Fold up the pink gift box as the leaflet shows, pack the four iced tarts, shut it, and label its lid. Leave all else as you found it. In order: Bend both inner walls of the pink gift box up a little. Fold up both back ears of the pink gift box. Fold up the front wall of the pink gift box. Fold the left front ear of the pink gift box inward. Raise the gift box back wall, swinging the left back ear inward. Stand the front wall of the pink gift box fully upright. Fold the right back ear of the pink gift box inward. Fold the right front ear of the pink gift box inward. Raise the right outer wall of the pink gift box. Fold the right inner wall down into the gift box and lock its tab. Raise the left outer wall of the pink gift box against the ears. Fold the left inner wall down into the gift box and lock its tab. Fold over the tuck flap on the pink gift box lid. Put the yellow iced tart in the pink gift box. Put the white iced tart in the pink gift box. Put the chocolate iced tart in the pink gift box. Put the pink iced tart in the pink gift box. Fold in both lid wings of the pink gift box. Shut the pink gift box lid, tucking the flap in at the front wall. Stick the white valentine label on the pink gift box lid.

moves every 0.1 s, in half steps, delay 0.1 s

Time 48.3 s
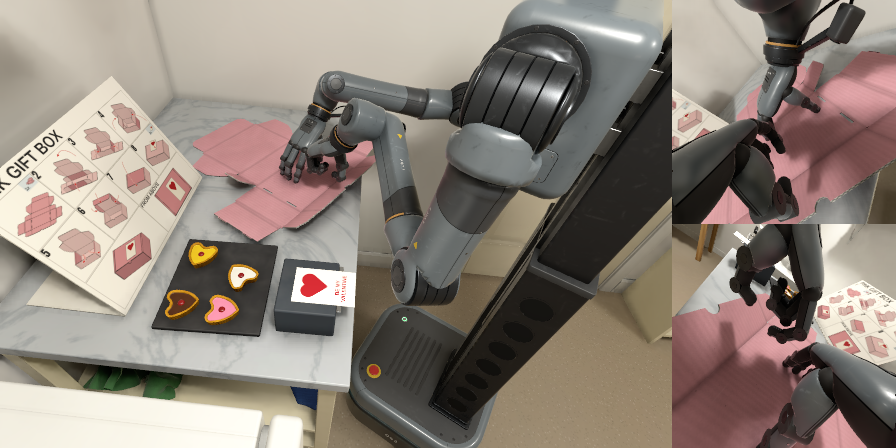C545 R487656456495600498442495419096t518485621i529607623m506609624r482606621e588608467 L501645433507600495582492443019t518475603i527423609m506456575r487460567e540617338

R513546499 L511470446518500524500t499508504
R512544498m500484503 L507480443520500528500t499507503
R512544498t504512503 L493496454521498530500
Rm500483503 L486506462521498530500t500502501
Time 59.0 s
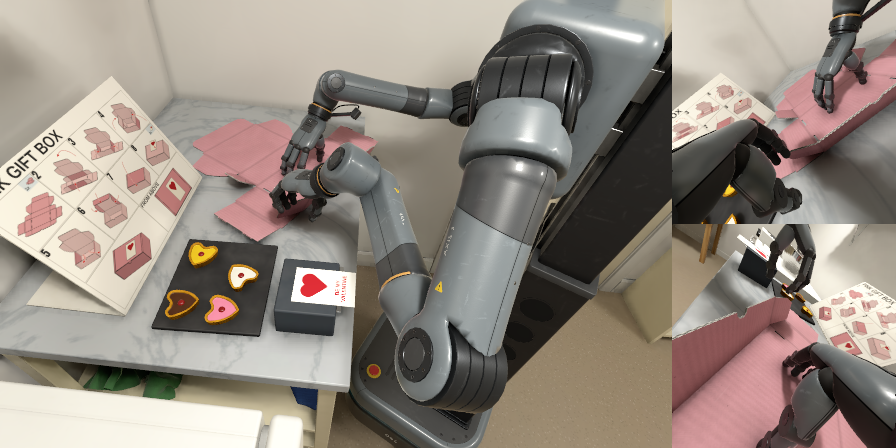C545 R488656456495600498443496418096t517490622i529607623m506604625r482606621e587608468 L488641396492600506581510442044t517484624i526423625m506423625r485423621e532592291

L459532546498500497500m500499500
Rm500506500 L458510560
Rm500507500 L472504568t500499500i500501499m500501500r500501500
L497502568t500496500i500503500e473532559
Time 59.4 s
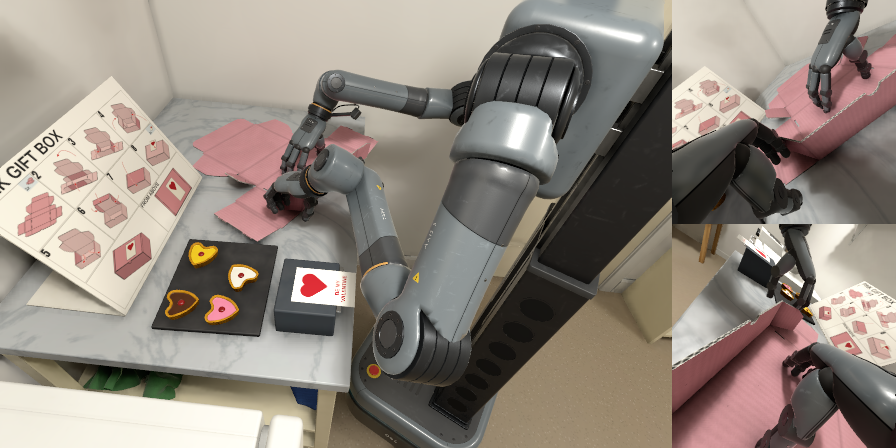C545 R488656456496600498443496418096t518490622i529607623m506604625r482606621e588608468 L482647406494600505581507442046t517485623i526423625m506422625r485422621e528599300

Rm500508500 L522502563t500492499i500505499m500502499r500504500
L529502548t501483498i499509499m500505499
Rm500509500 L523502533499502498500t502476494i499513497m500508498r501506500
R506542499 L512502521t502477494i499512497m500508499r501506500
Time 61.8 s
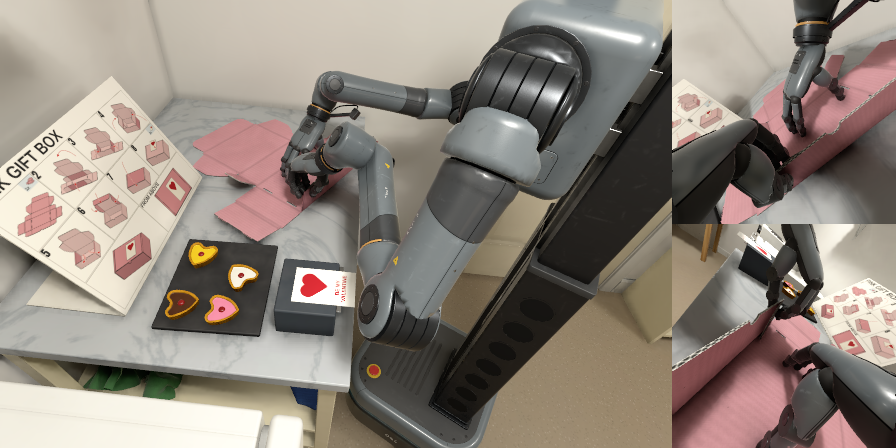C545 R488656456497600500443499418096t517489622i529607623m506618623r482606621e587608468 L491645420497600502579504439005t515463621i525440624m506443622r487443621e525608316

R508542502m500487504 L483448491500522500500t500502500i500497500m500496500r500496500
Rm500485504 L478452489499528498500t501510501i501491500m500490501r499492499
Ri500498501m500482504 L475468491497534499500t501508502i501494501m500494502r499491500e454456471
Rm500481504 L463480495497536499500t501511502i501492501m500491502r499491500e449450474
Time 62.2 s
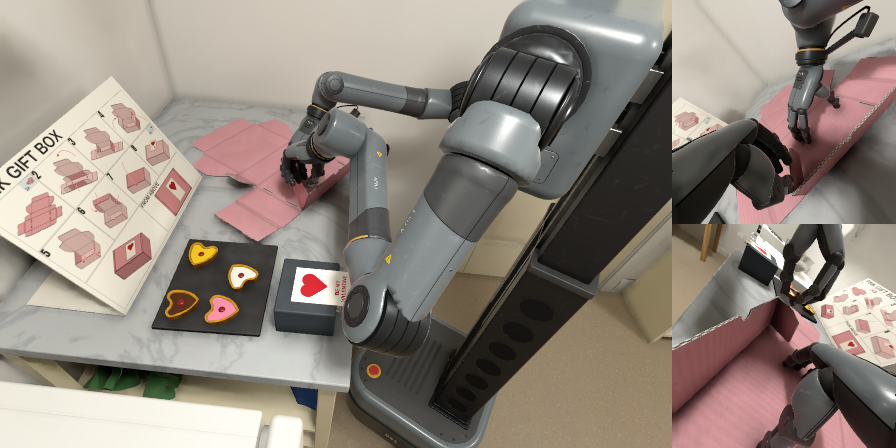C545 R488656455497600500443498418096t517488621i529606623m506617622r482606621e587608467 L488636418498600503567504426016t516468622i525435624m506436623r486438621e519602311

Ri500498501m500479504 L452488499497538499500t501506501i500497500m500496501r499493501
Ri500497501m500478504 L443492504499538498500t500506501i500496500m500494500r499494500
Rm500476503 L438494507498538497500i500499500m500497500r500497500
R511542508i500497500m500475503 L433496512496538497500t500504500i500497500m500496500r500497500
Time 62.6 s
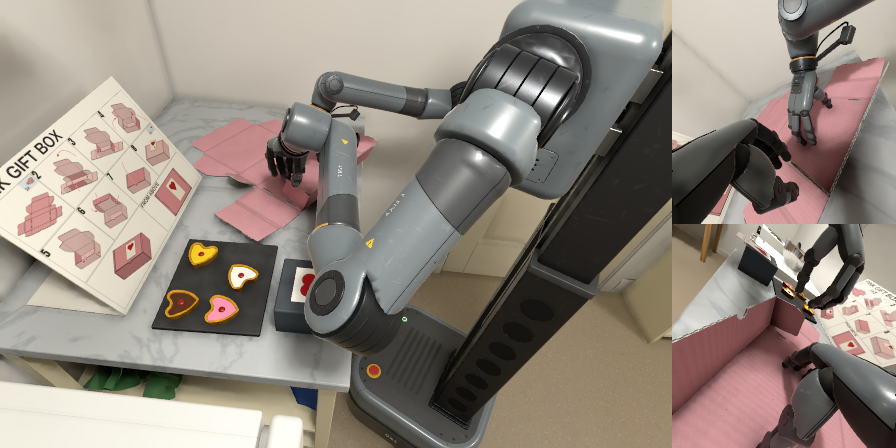C545 R488656455497600499443498418096t517486621i529604624m506616622r482606621e587608467 L478632417499600502543503410030t517476623i526429624m506430624r485429621e508592307

Rm500474503 L434496516497538499500t500503500i500497500r500497500
Ri500497500m500474503 L439498518499538498500t500503500m500497500
Ri500496501m500473503 L444502522499538498500i500498500
Ri499494502m500473504 L447504527499538498500r500499500
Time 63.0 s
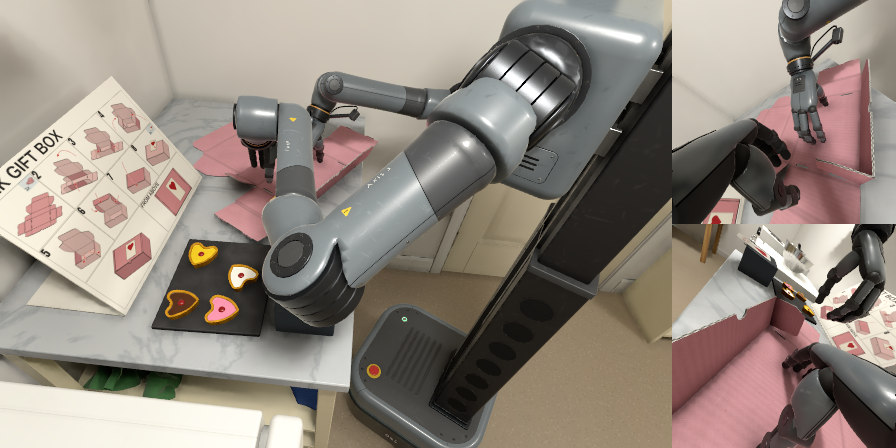C545 R487656455497600499443497418096t517485621i529603623m506612622r482606621e587608467 L465631420500600501516501401037t516480623i526427624m506426624r485426621e496582310

Ri499493503m500472504 L449506531499540498500t500501500i500499500r500499500
R513544511t502507502i499491503m500472504 L445506533500540500500
Ri499491502m500471503 L444508536500538500500t501501500i500499500m500499500r500499500
R513544511m500471503 L446512535500538500500
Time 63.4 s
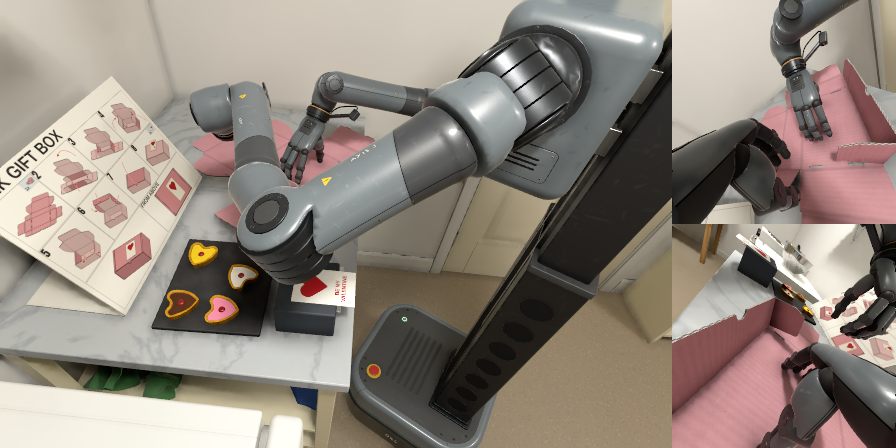C545 R487656455496600498443496418096t517485621i529601625m506610623r482606621e587608467 L454631426500600501486501401039t516481623i526426624m506426624r485425621e488578321

Rt501507501m500471503 L448514534498538501500t500501500
Ri499492502 L453514531498538501500t500501500
Ri499491502m500471503 L460516527500540500500t500501500i500499500m500499500r500499500
L469520522500540500500t500501500
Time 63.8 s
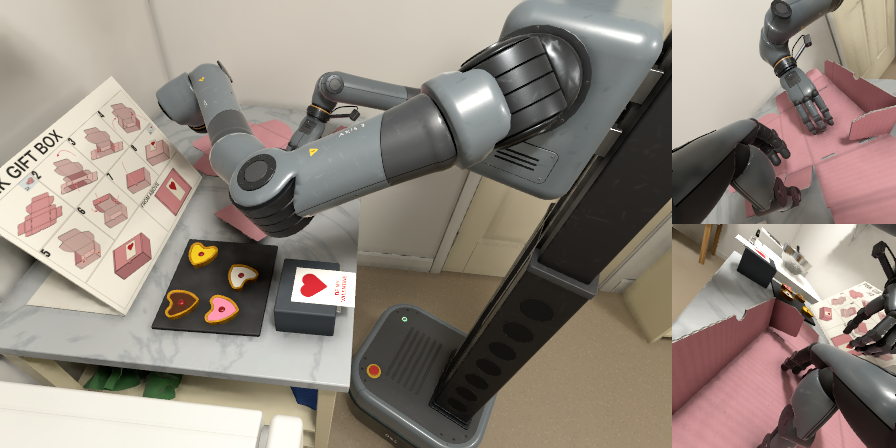C545 R487656455496600498443496418096t517485620i528599625m506608624r482606621e587608467 L445634432500600500459500409040t517482623i526425624m506425624r485425621e483577338

Ri499493501 L477528515501534502500m500500501
L487548510499520503500m500501500
R513546511 L495566507498506501500t500498500i500502500m500502500r500502500
L500562509t500494499i500503500
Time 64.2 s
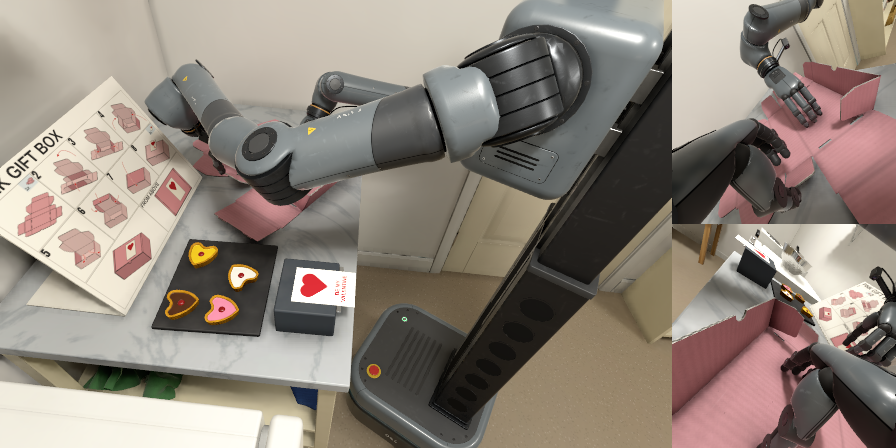C545 R487656454496600498443495418096t517485620i528598625m506607624r482606621e587608467 L442641434500600501441501419041t517482623i526424624m506425625r485424621e482576352

Rt501507502 L501544511t500498500i500502500m500503500r500503500
L503524514t500498500m500501500r500504500
L504510516t501491499i500505499m500503499r501506500
L505504518t500499500i500502500m500503500r500502500
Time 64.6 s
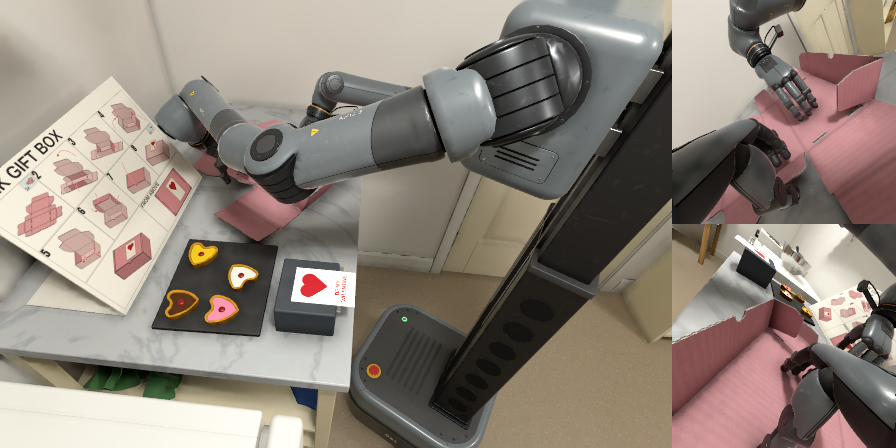C545 R487656454495600497443495418096t517485620i528597626m506606625r482606621e587608467 L443648436500600501441500419036t517479623i526426624m506427625r485428621e484579357

L506504519t500497500i500504500m500505500r500505500
L506504519t499499501i500503501r500504500
Rm500474502 L505504518m500505500r500505500
L504504516t500497500i500504500m500505500r500505500
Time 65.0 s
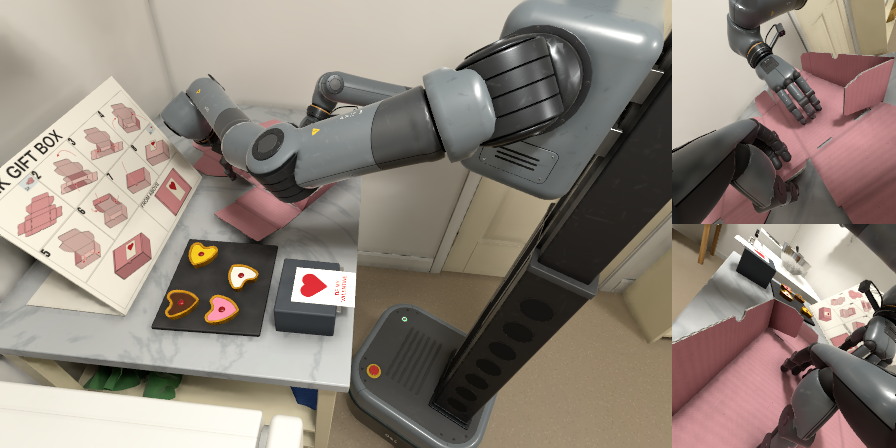C545 R487656454495600497443495418096t517485621i528597626m506606625r482606621e587608467 L445648439500600501441500419027t517475623i526431625m506432624r486433621e484579358

Ri499494501 L504502516t500501500i500505500m500505500r500505500
L503502514i499505500m500505500r500505500
L504502516i500505500m500505500r500505500
Rm500475502 L504502516i499505500m500505500r500504500
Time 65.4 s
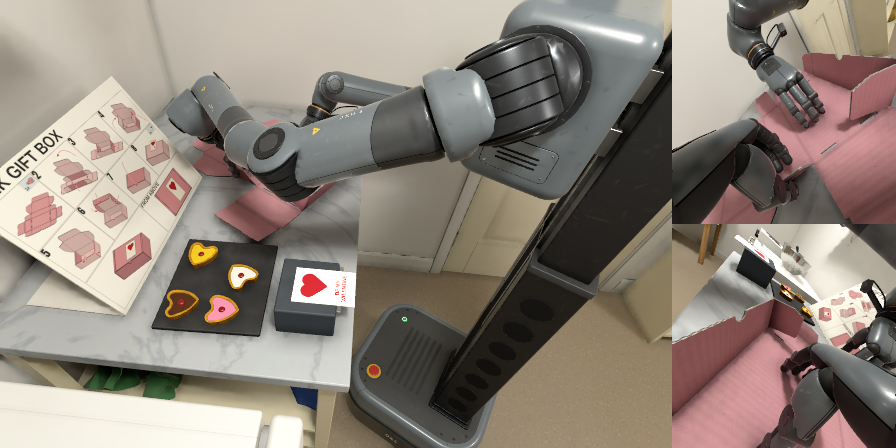C545 R487656454495600497443495418096t517485621i528597626m506606625r482606621e587608467 L447648441500600501441500419022t516476624i525436625m506438625r486439621e484580359

Rt500507501 L502500515i499505500m500505500r500503500
Lt501495499i500502499m500500499r500503500
Lt501485497i500506498m500502499
Lt502480495i499507497m500502498r500502500
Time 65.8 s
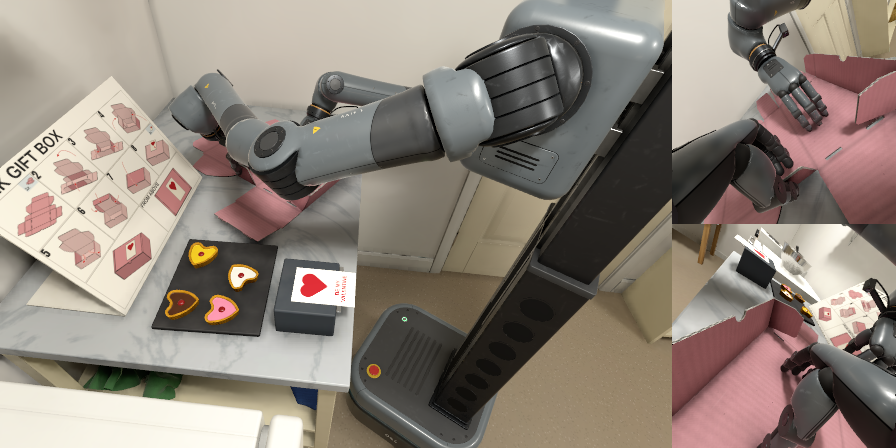C545 R487656454496600497443495418096t517486620i528597626m506607625r482606621e587608467 L448647443500600501441500419016t517474623i525441624m506442624r487443621e485580359

Lt503474491i499512495m500506497
Rm500475502 Lt503478491i499511495m500506497
L497504504t503480492i499513495m500507498r500502500
Rm500476502 Lr500503500
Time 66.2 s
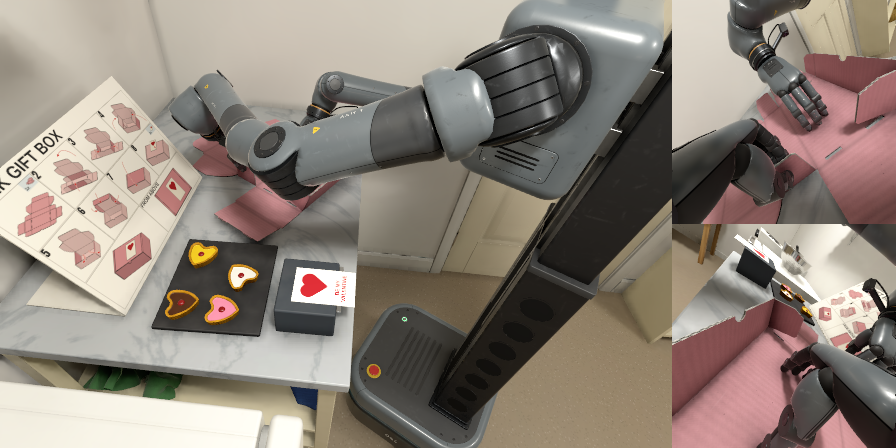C545 R487656454496600498443495418096t517486621i528597626m506606625r482606621e587608467 L448647443500600501441500419000t517460620i524446622m506445622r487444621e485580359

Lt503480491i499515494m500507498r500504500
Lt503479490i499516493m500508497r500505498
Lt503478490m500509497r500506497
Li499516493
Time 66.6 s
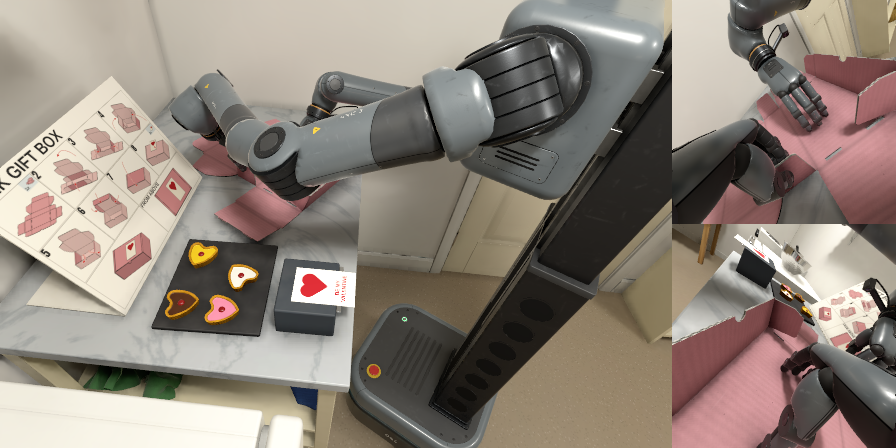C545 R487656454496600498443496418096t517486621i528597626m506607625r482606621e587608467 L448647443500600501441501419000t517460621i524447623m506446623r487446621e485580359

hold
Lt504476489r500503499
hold
Rm500477502
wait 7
Rm500478502
hold
hold
hold
hold
hold
Rt501506501
hold
hold
Rm500479502
hold
hold
hold
hold
hold
hold
L502502499507500512500
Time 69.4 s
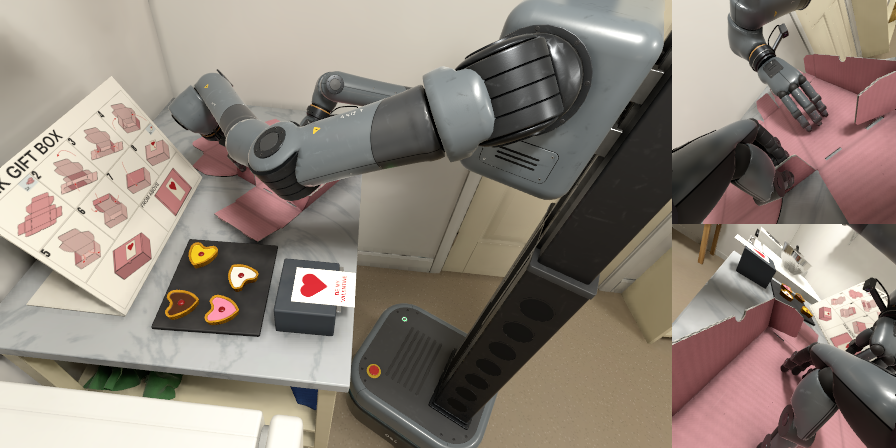C545 R487656454496600498443496418096t517486620i528597625m506607625r482606621e587608467 L448647442500600501441500419000t517461621i524447623m506447624r487447621e485580359

L510498492516500525500
L516496489521500530500t504477489m500509495e507518402
Rm500479502 L518498488522500527500
L519500489522500527500
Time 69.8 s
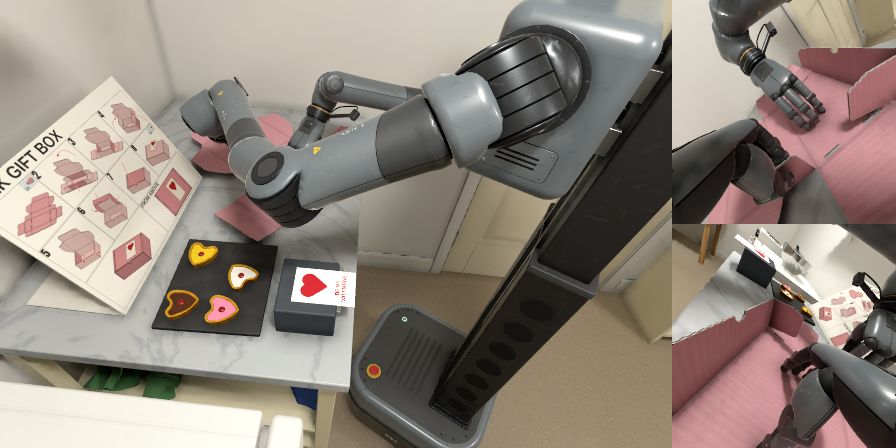C545 R487656454496600498443496418096t517487620i528597626m506607625r482606621e587608467 L450646441485598511441500419000t517461621i524447623m506447624r487447621e485583346

L519500489520500528500
L523502485519500526500
L529504482518500524500
Rm500480502 L532508480517498523500
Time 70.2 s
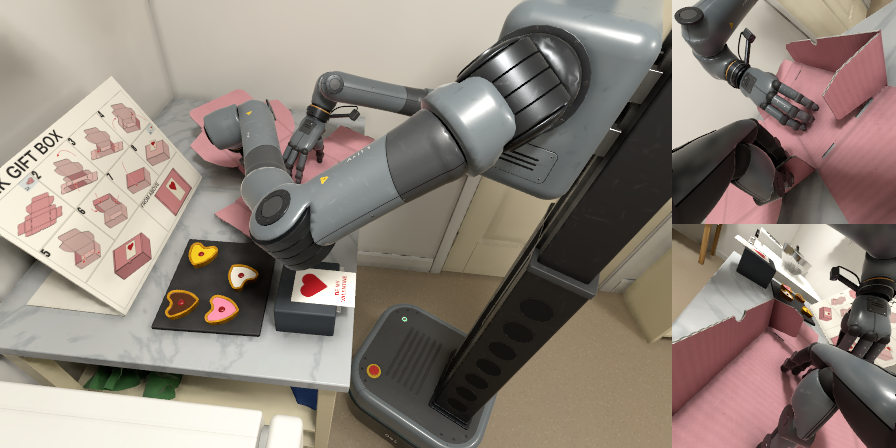C545 R487656454496600498443496418096t517487620i528597626m506607625r482606621e587608467 L453645439465590525441500419000t517461621i524448623m506447623r487447621e490586330

L535512476515498519500t505477490m500508496r500501500
L535518476512500518500
L533524477512500518500
L532530480514500517500
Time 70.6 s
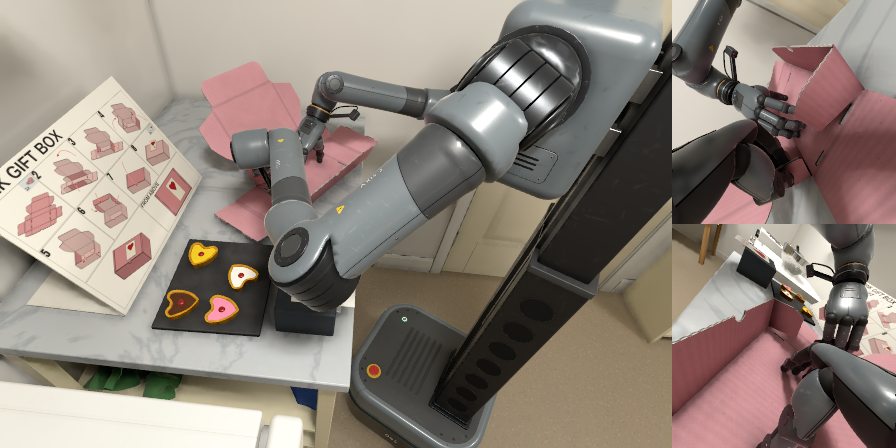C545 R487656454496600498443496418096t517487621i528597625m506607625r482606621e587608467 L459645434451579536441500419000t516462622i524448623m506448623r487447621e497590318

L527534483513498516500t506475489i499513494r500502499
L517526490508498510500
hold
L500510500
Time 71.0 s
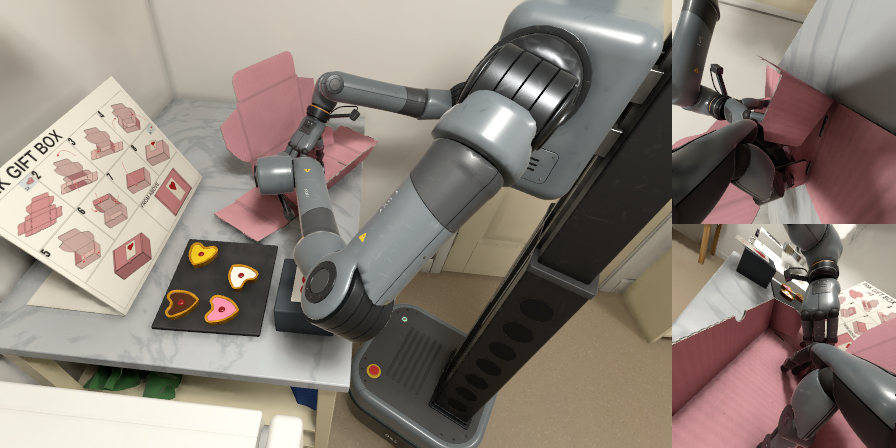C545 R487656454496600498443496418096t517487620i528597625m506607625r482606621e587608467 L464649431441569543441501419000t516462622i524449623m506448623r487447621e507595312

Rt500506502
hold
hold
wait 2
Rt500506501
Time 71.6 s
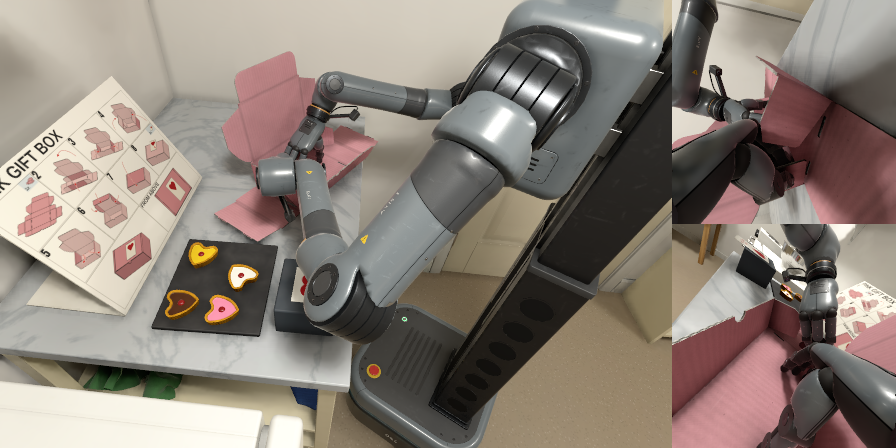C545 R487656454496600498443496418096t517487621i528597626m506607624r482606621e587608467 L464649431441568543441501419000t516462622i524449623m506448623r487447621e507595312

Rm500481502
Lt507475488m500507497r500501500
L500514500t507474487i499513493
L501520497
L501522497
L501522497
Rt501505501 L500522500
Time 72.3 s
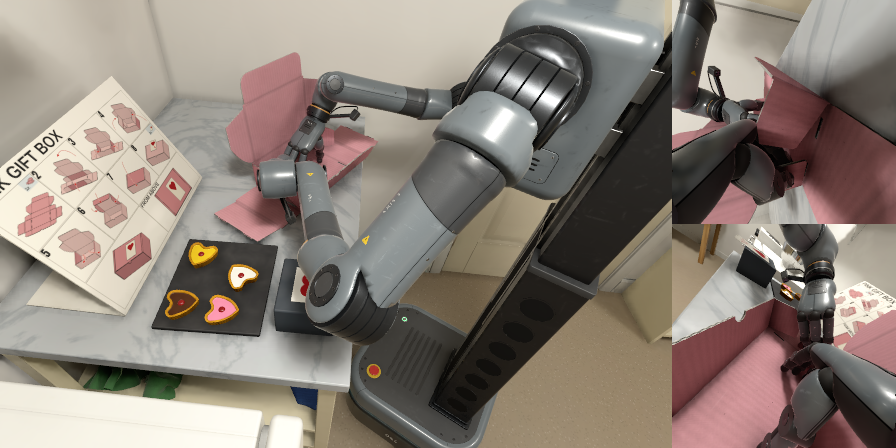C545 R487656454496600498443496418096t517487621i528597625m506607624r482606621e587608467 L465650430441568543441501419000t516462622i524449623m506448622r487446621e508595312

L500522500
Rm500481503 L497522499
L496522500
R512546514m500482503 L497520502
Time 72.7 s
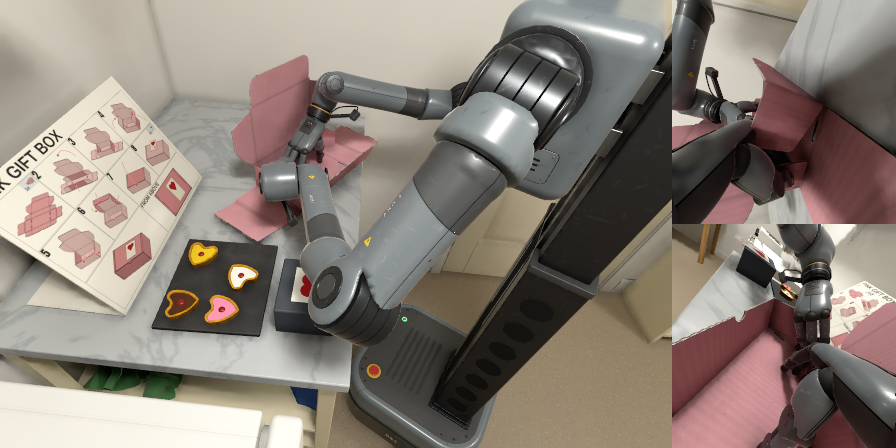C545 R487656454496600498443496418096t517487621i528597625m506607624r482606621e587608467 L466651430441568544441501419000t516462622i524448623m506448622r487446621e508596312

L497520502496500497500
hold
Lt508474487i499514493r500502499
hold
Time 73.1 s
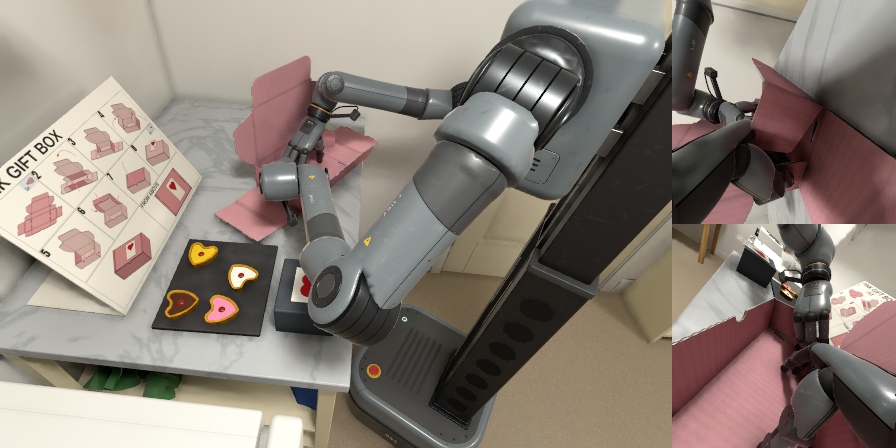C545 R487656455496600498443496418096t517487621i528597625m506607625r482606621e587608467 L466652430441568543441500419000t517462622i524448623m506448622r487446621e508596312

R511544512t501510503i499490502m500477501r500496500 L494520501
R507520517t501507502i499489503m500478502r500498500 L494522501
R500492521504502491500t501511504m500474501r500496500 L496524500
R493466520t501507502m500479500 Lt503476489r500504498
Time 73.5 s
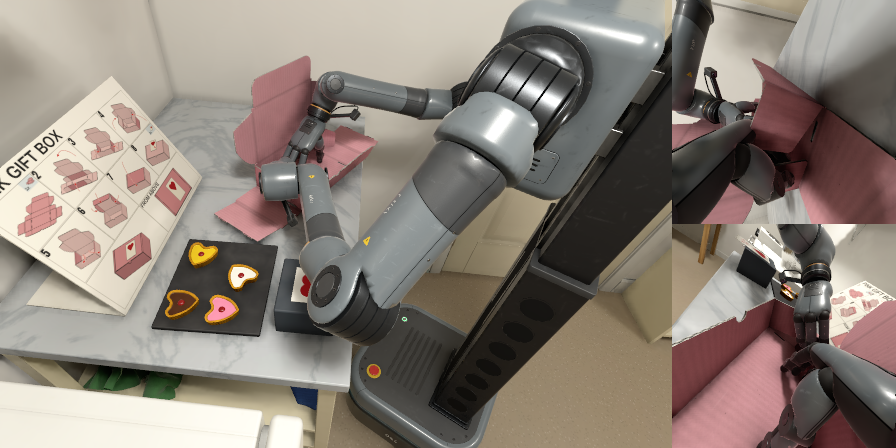C545 R488656455497600498443496418091t517491622i528594627m506602625r482604622e587608467 L466652430441568543441500419000t517461622i524448623m506448622r487447621e508596312

R490448510504502495500t500502501i500499500m500493499r500496499
R492446502503502498500t499499500i501509498m500511500 L494522497
R495450498502502499500t499500499i501511497m500513499r500495500
R500454496i501510497m500511499
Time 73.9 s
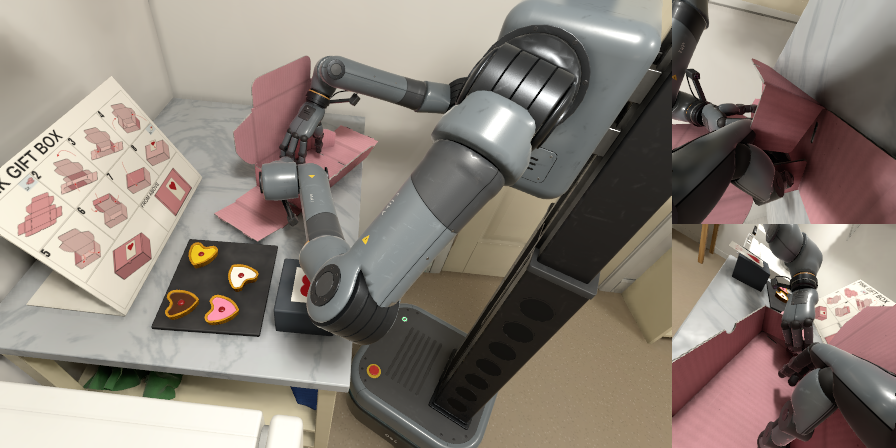C545 R487646457499600500441500419073t517496624i527587628m506585625r483600621e586607470 L466652431442569543441500419000t516461621i524448623m506448622r487447620e508596312

R504458491t500500499i501510497m500502499
R510462485t500503500i501506498r500496500
R516464480t500505500i500503498m500497500r500496500
R519470476i500496498m500497500r500496500
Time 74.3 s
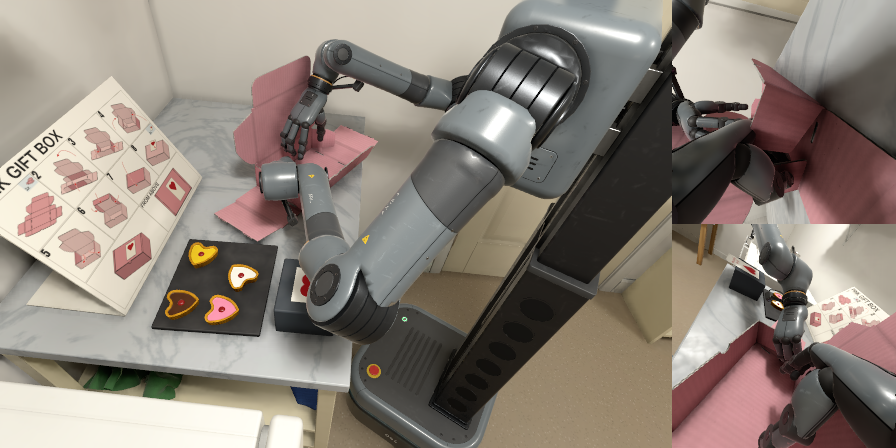C545 R489636455499600500441500419081t517497623i528594627m506594625r483596621e586606471 L466652431442569543441500419000t516461621i524448623m506448622r487447620e508596312

R523478471t500504501i501506499m500499500
R529490466501500502500t500501500i501508498m500498500
R538500461503500505500t500505500i500503498m500495500r500496500e541522479
R551504448506500506500t500503500i499492499e558526472
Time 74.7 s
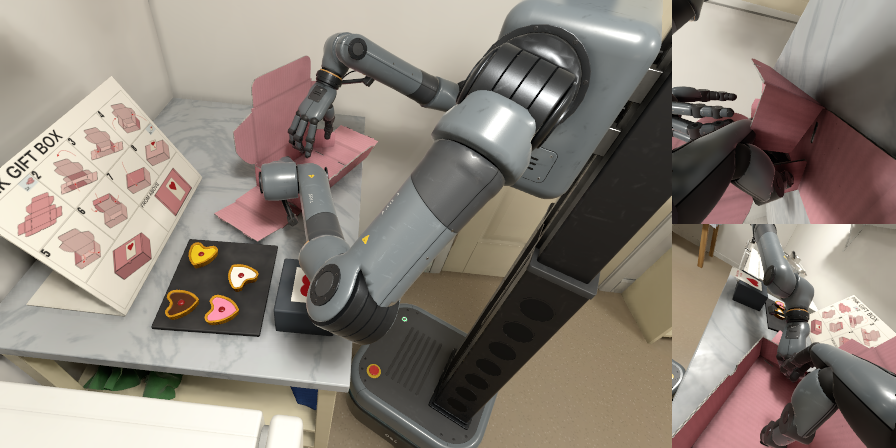C545 R495630449499600501441500419076t517502624i528598626m506592625r483592621e591608469 L466652430442569543441500419000t516461621i524448623m506448622r487447620e508596312

R564506434507500508500t500504500m500495500r500496500
R572506428508500510500t500504500i499491499m500495500r500496500
R570508429508500510500i499490500m500495500r500496500
R557514443507500508500t500503500i500496500m500495500r500495500
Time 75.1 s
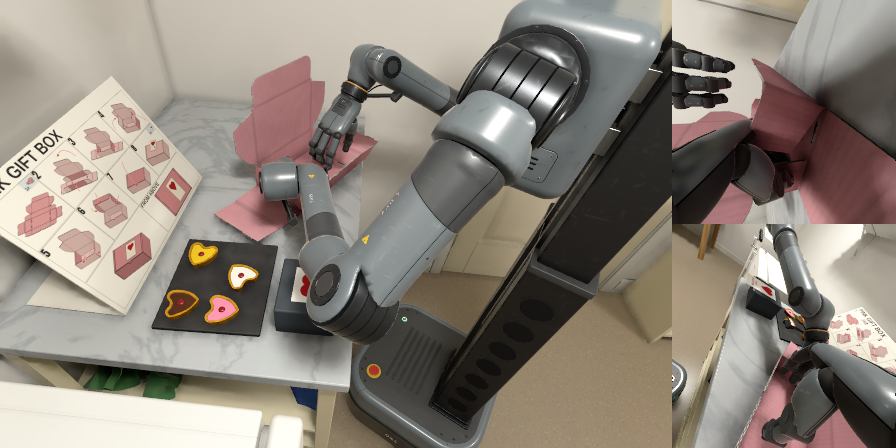C545 R508631435492599506441500419065t517507624i527590625m506586625r484588621e606614463 L466652430442569543441500419000t516461621i524448623m506448622r487447620e508596312

R541524459507500508500t500503500i500495500r500495500
R521554477t500503500e550502479
R505584493501498502500t500501500i500498500e536500482
R484568511t500507500i500496500m500498500
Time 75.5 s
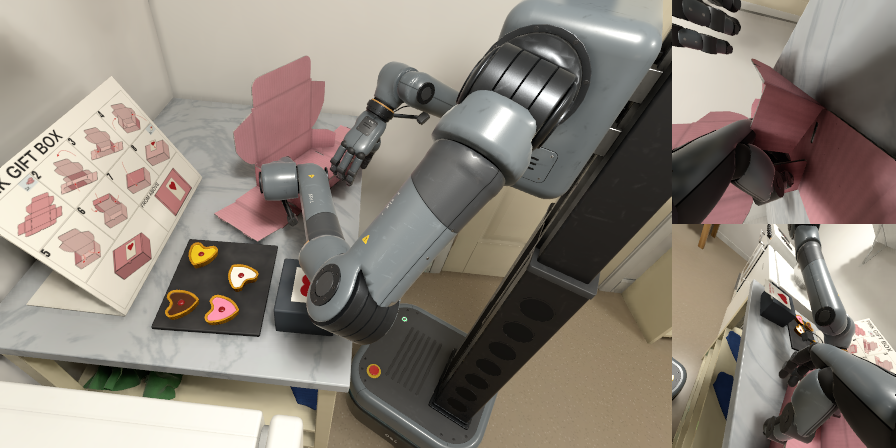C545 R518636426486598511440500420055t517510624i527582625m506581625r484582621e619615459 L466652430442569543441500419000t516461621i524448623m506448623r487447620e508596312

R465530524t500499500i500499500m500499500
R457508529t500505500i500496500m500498500
R458502528t500499500i500501500m500501500
R472502520
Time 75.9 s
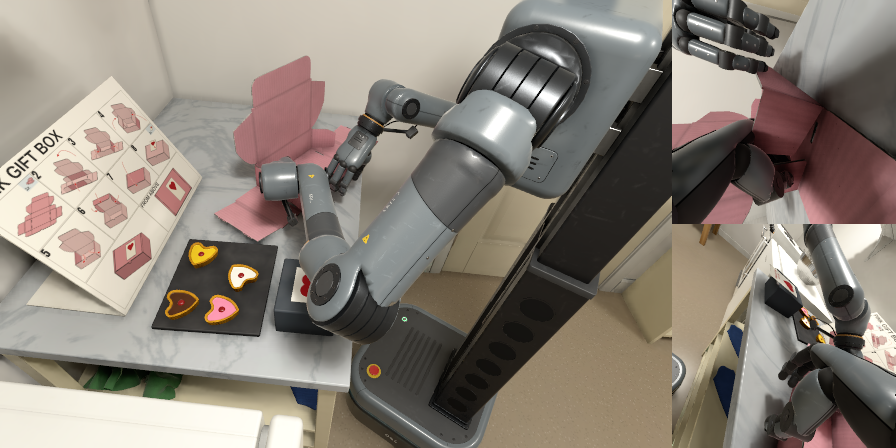C545 R513645429486598511441500419051t517513624i527580625m506580625r484581621e617615460 L466652430441569543441500419000t516461621i524448623m506448623r487447620e508596312

R487502510
R495502503 L494522497
hold
hold
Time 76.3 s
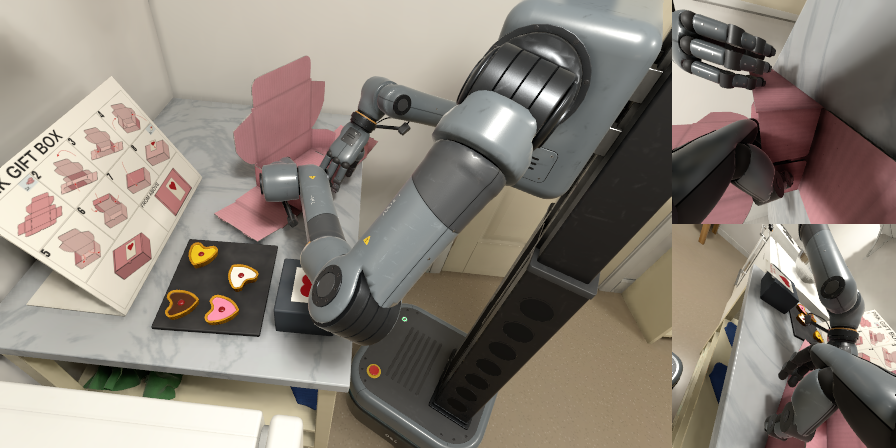C545 R510645432485598511441500419051t517513624i527581625m506581625r484582621e614614461 L466652430441568544441500419000t516461621i524448623m506448623r487447620e508596312

Rr500499499
R495504503
R493506504
Rr500499500 L492524498
hold
R495504503
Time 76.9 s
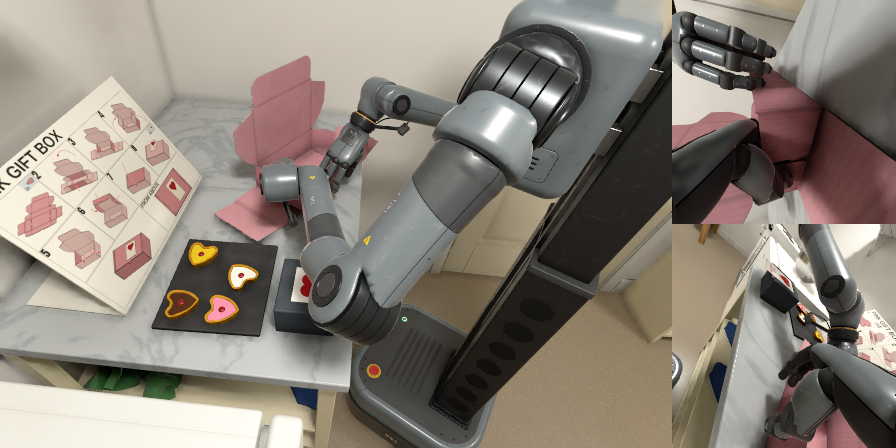C545 R510645432485598511441500419051t517513624i527581625m506581625r484581620e614614461 L466652430441568544441500419000t516461621i524448623m506448623r487447620e508596312

hold
Rr500500501 L493524499499498498500t504479491i499512495m500506498r500503499
L495528503504498507500t504483493i499510496m500505499r500502499
L496530505507500512500t503486495i499508497m500504499
L496530505505500509500t503488496i499506497m500503499
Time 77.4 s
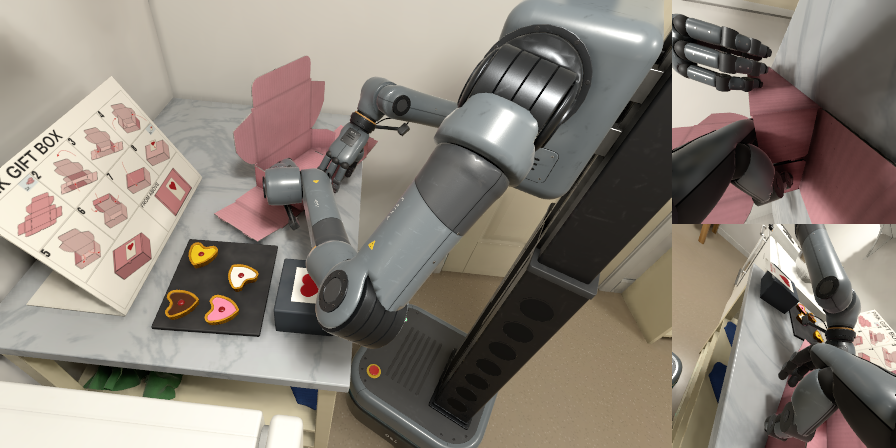C545 R510645432485598511441500419051t517513624i527581625m506581625r484581621e614614461 L466652431438563546441500419000t515462621i524448623m506448623r487447621e511597312

L494526506501500502500t504490497i500505498r500501500
Lt504491497m500502499
L494524506t504491498i500504499
Lt504491498i500503499m500501500
